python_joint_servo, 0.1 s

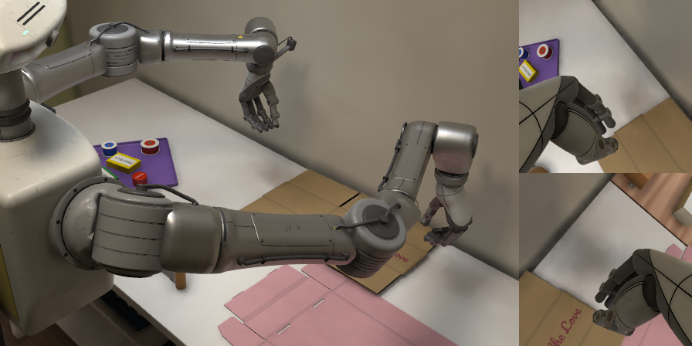R joints 62 37 -43 57 61 -96 113, 787 -318 139, 1 57 -82, -1 -82 -57, 11, tips 16 37 135, 25 64 136, 6 64 135, -11 65 131. L joints 80 36 -71 62 84 -90 131, 793 166 198, -1 -56 -83, -1 -83 56, 13, tips 16 -36 134, 25 -66 135, 7 -65 135, -11 -66 131. Torso joints 764. Base. Camera -316 -870 1046, 60 58 -55, 70 -71 1
right.servo_j([1.082, 0.651, -0.745, 0.988, 1.065, -1.675, 1.978])
right.gripper.move(0.011)
right.move_thumb(0.016, 0.037, 0.135)
right.move_index(0.025, 0.064, 0.136)
right.move_middle(0.006, 0.064, 0.135)
right.move_ring(-0.011, 0.065, 0.131)
left.servo_j([1.393, 0.620, -1.240, 1.084, 1.473, -1.562, 2.289])
left.gripper.move(0.013)
left.move_thumb(0.016, -0.036, 0.134)
left.move_index(0.025, -0.066, 0.135)
left.move_middle(0.007, -0.065, 0.135)
left.move_ring(-0.011, -0.066, 0.131)
torso.move(0.764)
base.move(0.000, 0.000, 0.000)

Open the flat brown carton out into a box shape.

right.servo_j([1.087, 0.654, -0.746, 0.990, 1.070, -1.679, 1.980])
right.move_middle(0.006, 0.065, 0.136)
right.move_ring(-0.011, 0.064, 0.131)
left.servo_j([1.398, 0.623, -1.237, 1.088, 1.476, -1.568, 2.292])
torso.move(0.737)
